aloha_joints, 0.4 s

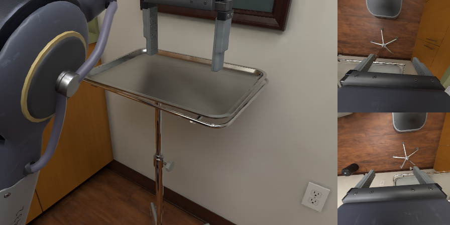R joints -11 17 7 52 -23 115 8, 439 -255 1129, 0 0 -100, 0 100 0, 110. L joints -23 22 1 58 -20 107 20, 460 160 1090, 0 0 -100, 0 100 0, 110. Torso joints 359. Camera 87 -476 1269, 70 49 -51, 58 -82 0
[-0.402, 0.388, 0.026, 1.015, -0.344, 1.871, 0.346, 1.00, -0.188, 0.296, 0.120, 0.912, -0.409, 2.010, 0.143, 1.00, 0.359]

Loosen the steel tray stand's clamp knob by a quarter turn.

[-0.408, 0.390, 0.019, 1.003, -0.342, 1.881, 0.342, 1.00, -0.194, 0.301, 0.114, 0.897, -0.409, 2.020, 0.139, 1.00, 0.348]
